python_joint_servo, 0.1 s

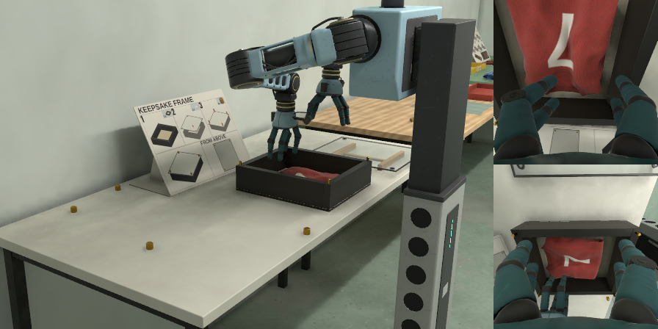R joints 80 65 -98 138 76 -77 -106, 321 -173 1001, 0 9 -100, -100 0 0, 112, tips 19 -66 131, 19 66 131, -19 66 131, -19 -66 131. L joints 74 19 -102 101 71 -76 -2, 376 6 921, 0 -1 -100, -3 100 -1, 78, tips 19 62 131, 19 -33 131, -19 -33 131, -19 61 132. Torso joints 812. Base. Camera -575 1591 1446, 54 -79 -30, -82 -57 0
right.servo_j([1.394, 1.130, -1.708, 2.400, 1.319, -1.344, -1.850])
right.gripper.move(0.112)
right.move_thumb(0.019, -0.066, 0.131)
right.move_index(0.019, 0.066, 0.131)
right.move_middle(-0.019, 0.066, 0.131)
right.move_ring(-0.019, -0.066, 0.131)
left.servo_j([1.286, 0.334, -1.773, 1.770, 1.234, -1.335, -0.043])
left.gripper.move(0.078)
left.move_thumb(0.019, 0.062, 0.131)
left.move_index(0.019, -0.033, 0.131)
left.move_middle(-0.019, -0.033, 0.131)
left.move_ring(-0.019, 0.061, 0.132)
torso.move(0.812)
base.move(0.000, 0.000, 0.000)

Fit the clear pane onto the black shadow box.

left.servo_j([1.306, 0.306, -1.753, 1.867, 1.247, -1.400, 0.059])
